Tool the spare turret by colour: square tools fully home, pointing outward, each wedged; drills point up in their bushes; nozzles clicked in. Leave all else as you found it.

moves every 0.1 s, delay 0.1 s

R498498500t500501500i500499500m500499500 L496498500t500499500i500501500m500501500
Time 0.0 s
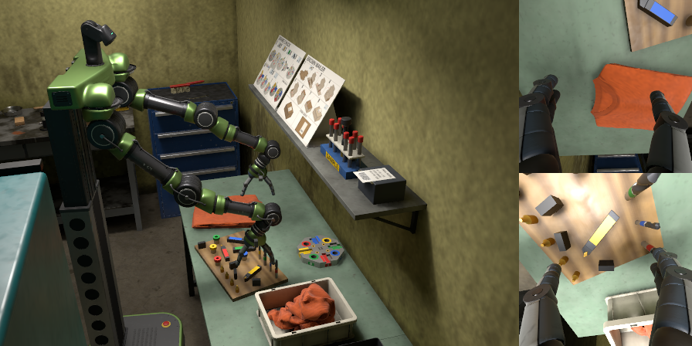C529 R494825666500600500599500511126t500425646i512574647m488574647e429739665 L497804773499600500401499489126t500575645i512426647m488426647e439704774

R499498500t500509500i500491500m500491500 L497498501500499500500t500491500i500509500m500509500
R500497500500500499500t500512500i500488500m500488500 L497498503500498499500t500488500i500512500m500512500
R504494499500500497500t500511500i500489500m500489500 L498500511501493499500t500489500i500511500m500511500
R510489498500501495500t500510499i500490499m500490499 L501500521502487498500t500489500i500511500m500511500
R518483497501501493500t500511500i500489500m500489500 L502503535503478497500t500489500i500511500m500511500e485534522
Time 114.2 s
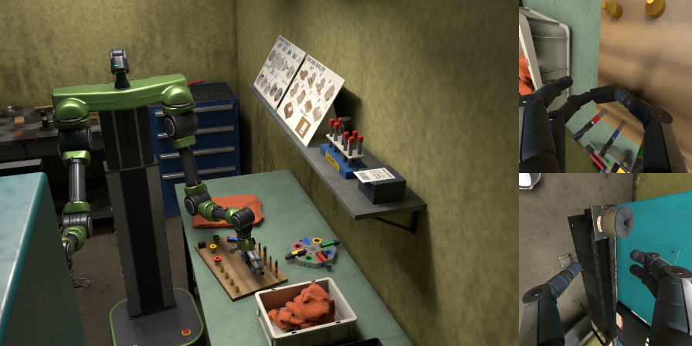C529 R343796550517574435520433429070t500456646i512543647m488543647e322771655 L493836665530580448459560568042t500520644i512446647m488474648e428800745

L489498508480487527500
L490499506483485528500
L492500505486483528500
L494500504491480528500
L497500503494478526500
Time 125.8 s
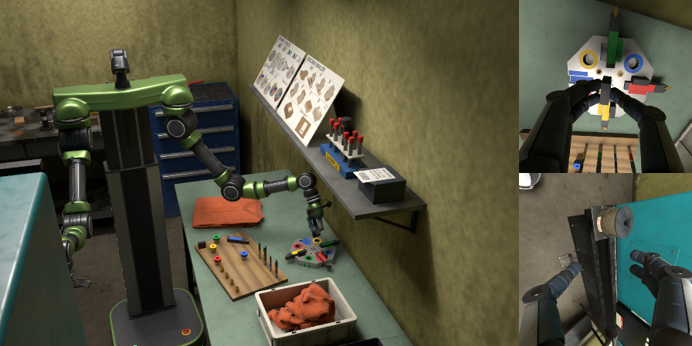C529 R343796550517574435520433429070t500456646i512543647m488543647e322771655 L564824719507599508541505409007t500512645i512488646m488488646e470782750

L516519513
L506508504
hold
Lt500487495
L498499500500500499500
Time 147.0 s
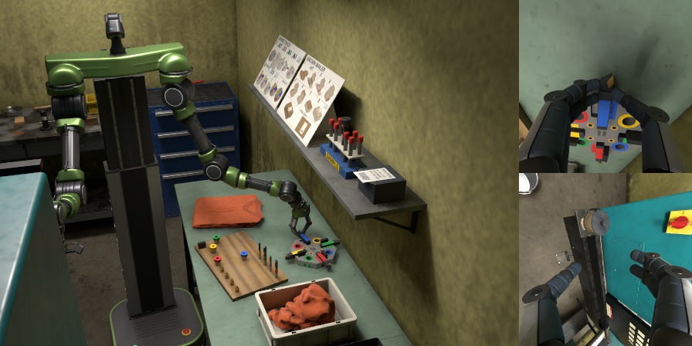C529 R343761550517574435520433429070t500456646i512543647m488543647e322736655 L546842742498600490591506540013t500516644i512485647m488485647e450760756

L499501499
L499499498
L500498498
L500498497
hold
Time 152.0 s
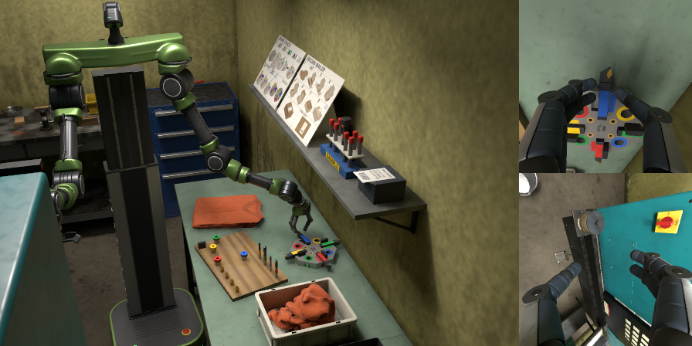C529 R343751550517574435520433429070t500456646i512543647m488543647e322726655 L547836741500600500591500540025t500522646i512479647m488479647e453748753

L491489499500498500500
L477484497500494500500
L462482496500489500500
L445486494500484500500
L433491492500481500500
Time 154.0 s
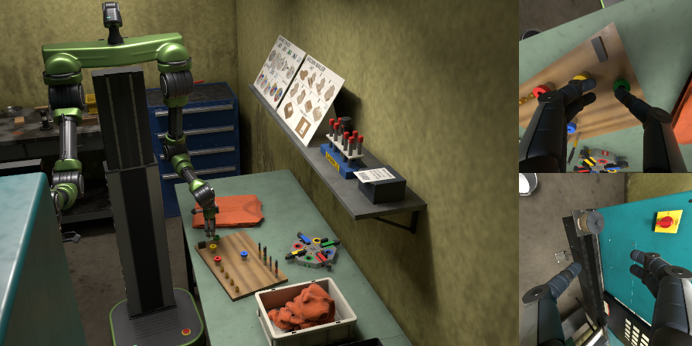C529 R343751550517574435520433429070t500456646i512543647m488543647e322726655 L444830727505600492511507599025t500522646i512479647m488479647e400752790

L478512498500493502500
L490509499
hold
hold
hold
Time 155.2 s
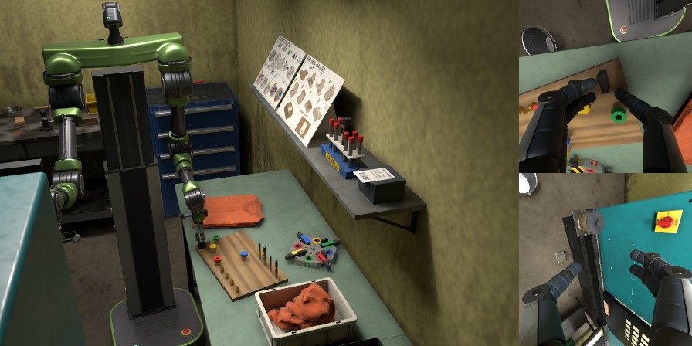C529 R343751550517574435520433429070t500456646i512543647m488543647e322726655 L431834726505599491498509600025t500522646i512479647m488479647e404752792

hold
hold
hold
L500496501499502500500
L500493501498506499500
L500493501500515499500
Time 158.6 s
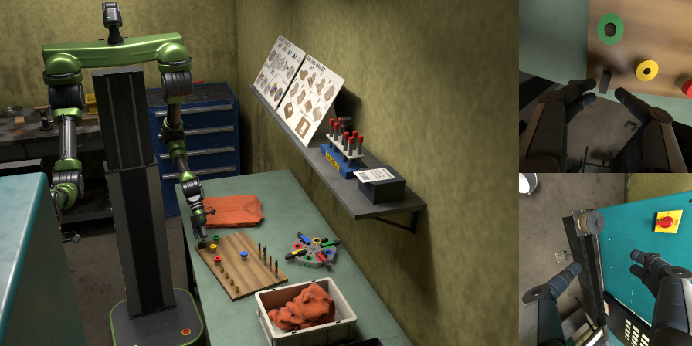C529 R343751550517574435520433429070t500456646i512543647m488543647e322725655 L431834723500600500550500414025t500522646i512479647m488479647e394741812

hold
L498503502
L497506502
L497511502
L499514501
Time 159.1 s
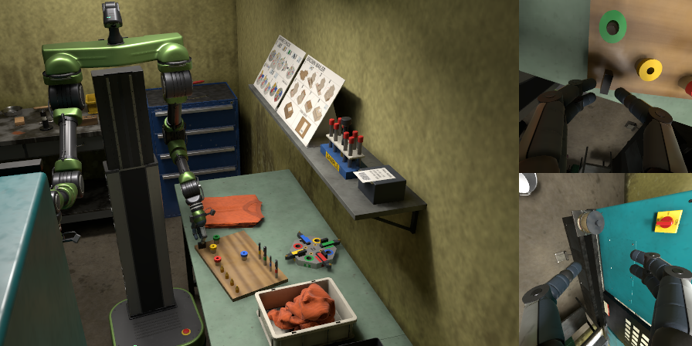C529 R343751550517574435520433429070t500456646i512543647m488543647e322725655 L430836724500600500550500414025t500522646i512479647m488479647e395741812

L500513501
L500510501
hold
hold
hold
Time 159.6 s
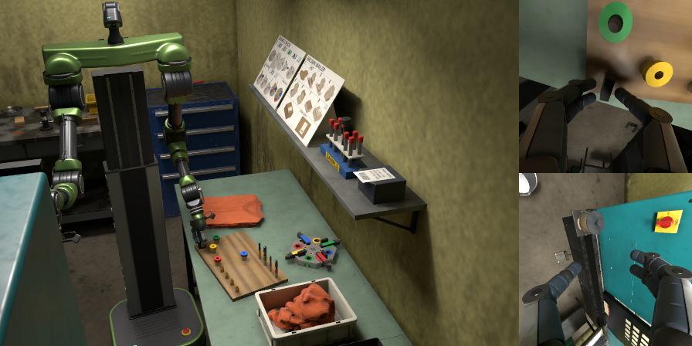C529 R343751550517574435520433429070t500456646i512543647m488543647e322725654 L430840724500600500550500414025t500522646i512479647m488479647e396742811

hold
L500498501
L500495501
L499489500
L499484500
L499484500
L500489501
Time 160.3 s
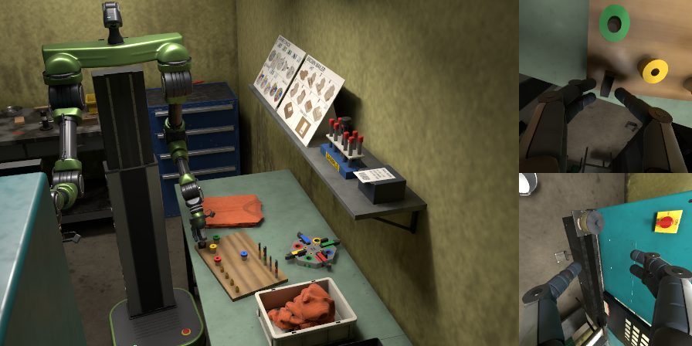C529 R343751550517574435520433429070t500456646i512543647m488543647e322725655 L430837724500600500550500414025t500522646i512479647m488479647e396742812

L500494501
hold
hold
hold
hold
L502503502
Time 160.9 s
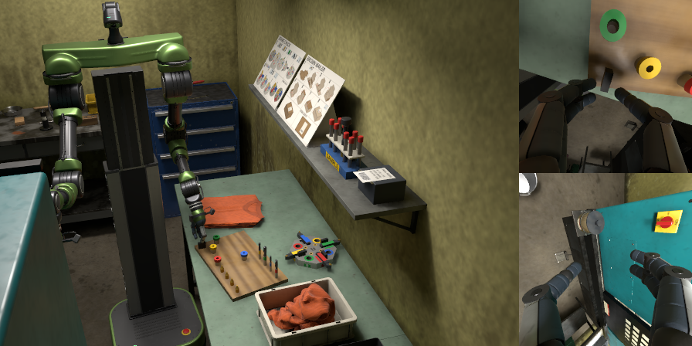C529 R343751550517574435520433429070t500456646i512543647m488543647e322725654 L430834724500600500550500414025t500522646i512479647m488479647e396741813

L504507502500499499500
L504512502
L502514501
L501513501500500500500
L500510501
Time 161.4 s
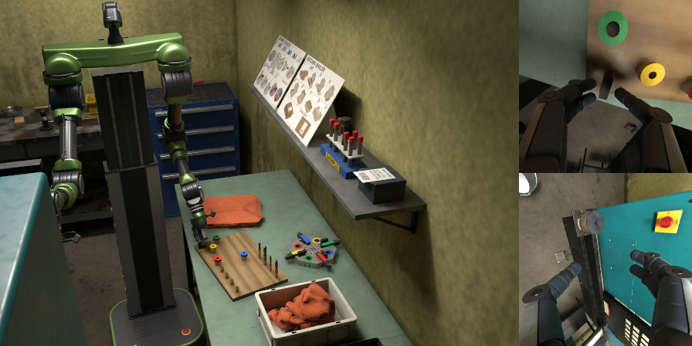C529 R343751550517574435520433429070t500456646i512543647m488543647e322725654 L431838724501600500551500414025t500522646i512479647m488479647e395742811

hold
hold
hold
L500500501
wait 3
Lt500495500i500505500m500505500
Lt500494500i500506500m500506500
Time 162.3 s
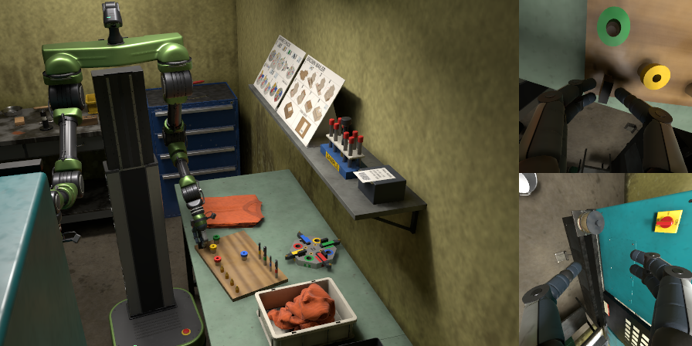C529 R343751550517574435520433429070t500456646i512543647m488543647e322725655 L431840724500600500551500414025t500522646i512479647m488479647e395743810

Lt500494500i500506500m500506500
Lt500494500i500506500m500506500
Lt500494500i500506500m500506500
Lt500499499i500506499m500506499
Lt500498499i500502499m500502499
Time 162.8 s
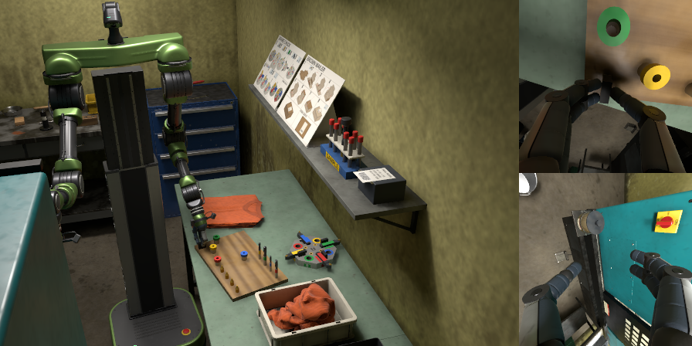C529 R343751550517574435520433429070t500456646i512543647m488543647e322725655 L431840724500600500551500414011t500514646i512486647m488486647e395743810

L499500501t500492497i500505498m500506498
L495497499t500485494i500508496m500509496
L490492496t500482492i500512495m500512495
L484480490500498500500m500513495
L482471486500496500500t500485493
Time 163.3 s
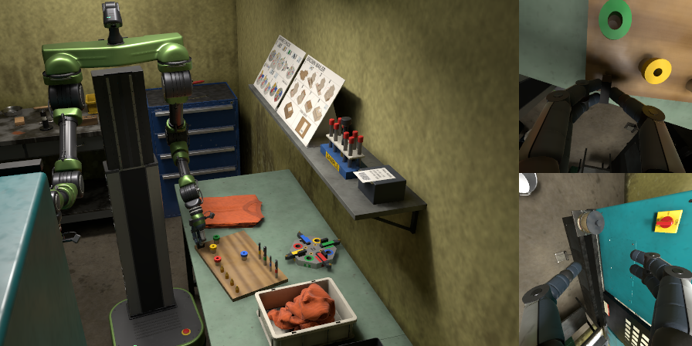C529 R343751550517574435520433429070t500456646i512543647m488543647e322725655 L429839723500600500551500414008t500513645i512488647m488487647e398742811

L494466482500490500500
L511469480500484500500
L531479478500478500500
L546489478500475500500
L559496480500473500500
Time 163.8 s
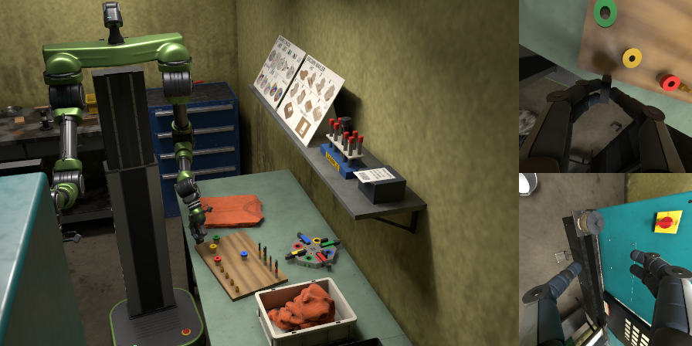C529 R343751550517574435520432429070t500456646i512543647m488543647e322725654 L432827714500600500568500427007t500512645i512488647m488487647e406744810

L569498482500472500500
L577499487500472500500
L584499491501472500500
L591500498502472500500
L596500504503472501500
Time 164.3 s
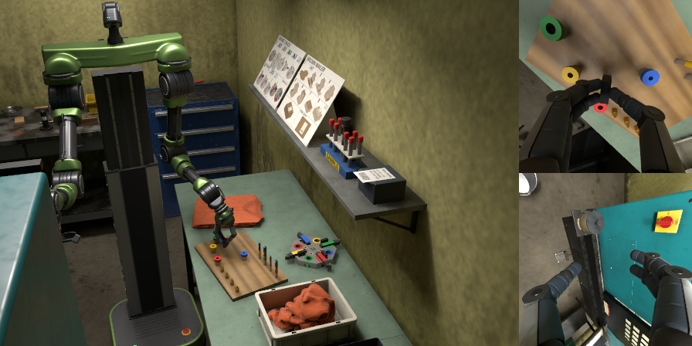C529 R343751550517574435520433429070t500456646i512543647m488543647e322726655 L464826707498600500593502462007t500512645i512488647m488487647e398753785

L599499512504472501500
L602499519505472501500
L604499528506472501500
L604499535506472501500
L602499542506472501500
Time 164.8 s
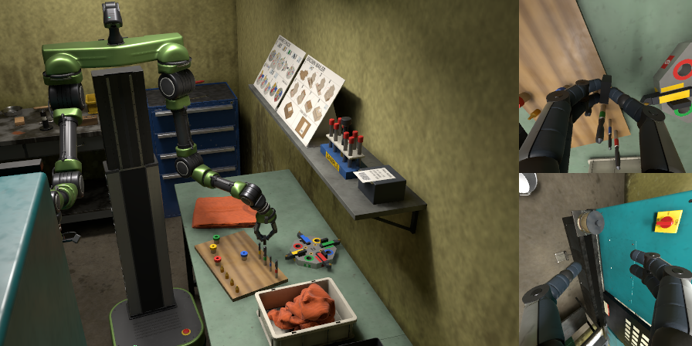C529 R343751550517574435520433429070t500456646i512543647m488543647e322726655 L504827712495600505600505501007t500512645i512488647m488487647e419757758

L596500544506473500500
L578507533505477500500
L558513518505481499500
L536516506504487499500
L520513501502493499500
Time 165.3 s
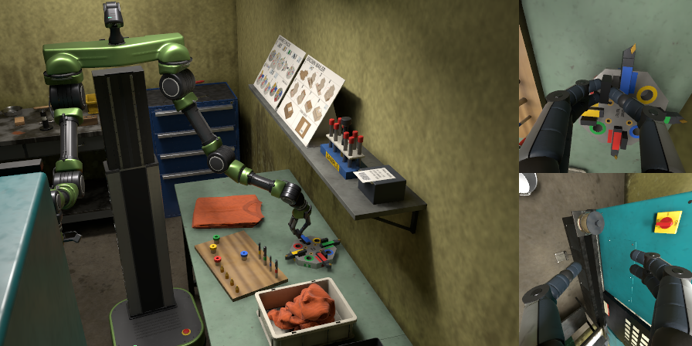C529 R343751550517574435520432429070t500456646i512543647m488543647e322726655 L545830727490599510591506541007t500512645i512488647m488487647e456745746

L507508500501497499500t500486494i500513495m500514494
L501503501
hold
hold
hold
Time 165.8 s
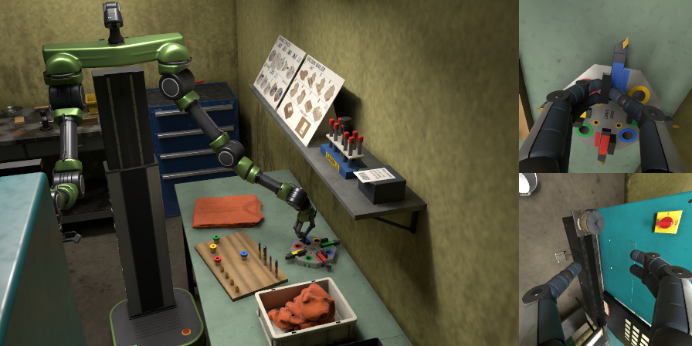C529 R343751550517574435520433429070t500456646i512543647m488543647e322726655 L549834727490599511589504545007t500512645i512488647m488487647e467737742

hold
hold
L498498500
L497497500
hold
L498497500
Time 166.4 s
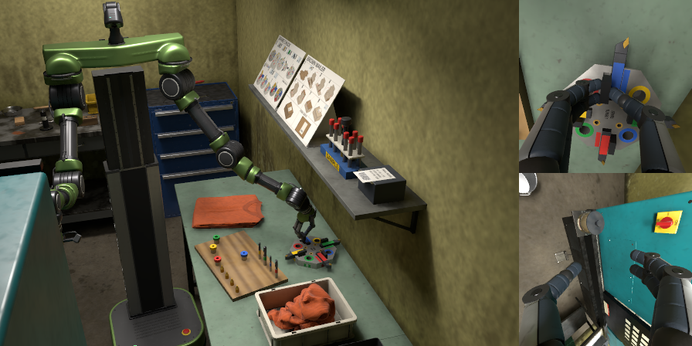C529 R343751550517574435520433429070t500456646i512543647m488543647e322726655 L548834727490599511589504545007t500512645i512488647m488487647e467737742

hold
hold
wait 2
R498501501
R498504501e500503498 Le499505500
R498507501e500506498 Le496511501
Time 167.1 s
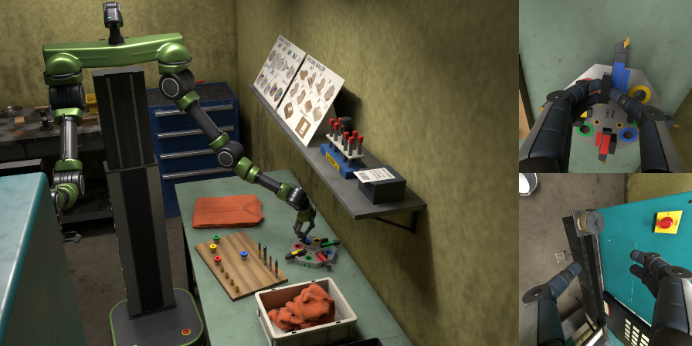C529 R343751550517574435520432429070t500456646i512543647m488543647e322726655 L549833727490599511589504545007t500512645i512488647m488487647e467737742

R498510501e501510498 L498498501e494517502
R499512501e501512498 L499497501e493519502
R499515501e501514498 Le492522502
R499517501e501517498 Le492524502
R498519501e500519498 Le493526502
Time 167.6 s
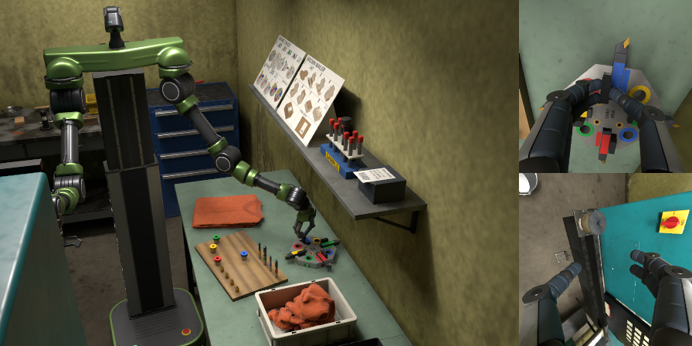C529 R343756550517574435520433429070t500456646i512543647m488543647e322731655 L548833727490599511589504545007t500512645i512488647m488487647e463745743

R498521501e500521498 Le493528502
R498523501e500522498 Le494528502
R499525501e501523499 Le495528501
R499525501e501523499 Le496527501
R499526501e501523499 Le497526500
